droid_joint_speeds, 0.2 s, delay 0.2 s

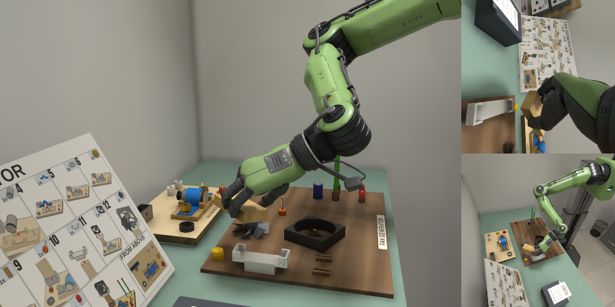R joints -33 66 112 -86 64, 289 -573 128, -35 -55 -76, 76 -64 11, 41, tips 15 18 124, 23 73 125, 6 73 125, -10 43 56. Torso joints 835. Base. Camera 961 -309 428, -88 -38 -27, -39 92 -3

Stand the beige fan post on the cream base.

[0.16, -0.04, -0.26, -0.20, 0.46, 0.73, 0.000, 0.000, 0.000, 0.000, 0.000, 0.000, 0.000, 0.000, 0.000, 0.000, 0.000, 0.000, -0.006, 0.000, 0.000, 0.00]
